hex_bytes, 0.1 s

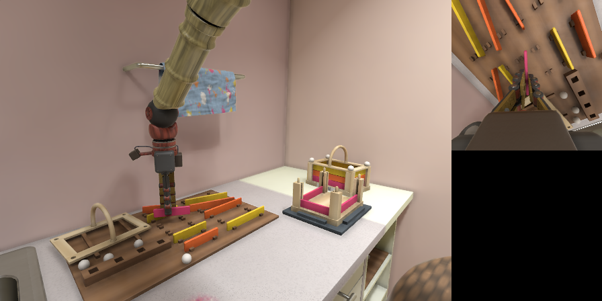R -173 290 657, -1 100 5, 21 5 -98, 5. Base. Camera 351, 0 18 98, 100 1 0

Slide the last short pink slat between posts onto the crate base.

8CE7FF7388007E973CFFE800800800
